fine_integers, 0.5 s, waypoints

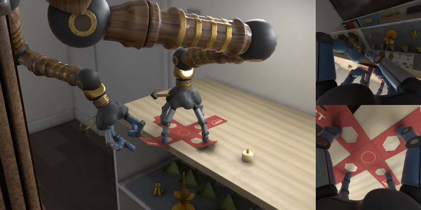R 602 -4 17, 0 0 -100, 99 11 0, 190, tips 0 -105 179, 105 0 179, 0 105 179, -105 0 179. L 377 24 14, 25 -50 -83, -37 74 -56, 14, tips 0 0 179, 34 0 132, 0 -34 132, -34 0 132. Base. Camera -297 -961 725, 57 71 -42, 77 -64 -2
60216,-434,1734,20932,23401,6,19044,0,-10491,17872,10539,-24,17905,-38,10512,17914,-10501,-5,17933,37702,2369,1427,-6641,28013,-8593,1413,0,-36,17873,3427,-20,13243,0,-3410,13193,-3443,-4,13190,0,0,0

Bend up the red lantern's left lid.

60179,-606,1250,14042,28098,10,18854,0,-10490,17972,10434,-2,17933,-19,10310,17979,-10428,-31,17980,37695,2402,564,-6683,28171,-8270,1425,0,-45,17818,3421,9,13271,4,-3420,13184,-3441,-5,13177,-2,-19,-3
